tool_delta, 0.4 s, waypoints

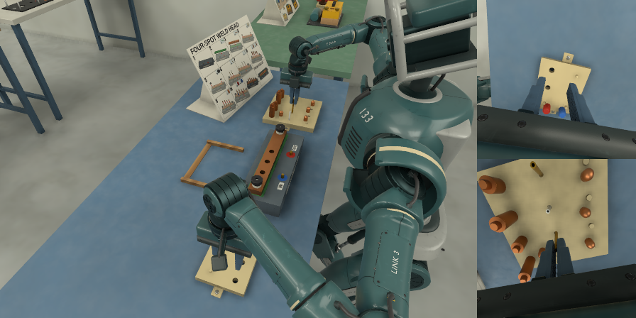R 209 658 1051, 1 100 0, 94 -1 -35, 5. L -24 615 352, 0 100 -1, -94 0 34, 35. Base. Camera 736, 0 68 74, 100 1 0

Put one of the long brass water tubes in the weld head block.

R493500420500500500495 L500500500 B500500500
